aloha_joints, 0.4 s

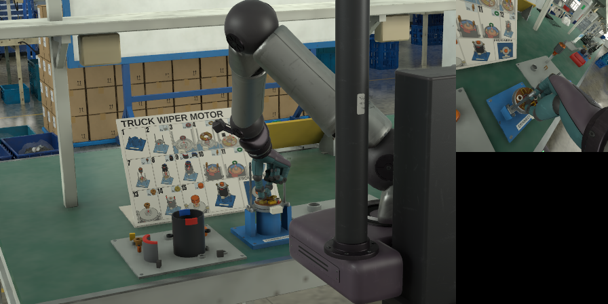R joints -54 46 -50 108 -6 24 87, 548 32 115, 11 4 -99, 50 -87 2, 3, tips 15 35 125, 16 60 126, 7 45 63, -10 42 56, -22 41 51. Torso joints 695. Base. Camera -1074 771 662, 90 -36 -24, -38 -93 -3
[-0.945, 0.801, -0.870, 1.889, -0.112, 0.411, 1.518, 0.03, 0.015, 0.035, 0.125, 0.016, 0.060, 0.126, 0.007, 0.045, 0.063, -0.010, 0.042, 0.056, -0.022, 0.041, 0.051, 0.695, 0.000, 0.000, 0.000]

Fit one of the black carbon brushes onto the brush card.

[-0.974, 0.812, -0.898, 1.925, -0.083, 0.343, 1.580, 0.00, 0.017, 0.047, 0.121, 0.017, 0.048, 0.122, 0.007, 0.045, 0.063, -0.010, 0.042, 0.056, -0.022, 0.041, 0.051, 0.695, 0.000, 0.000, 0.000]
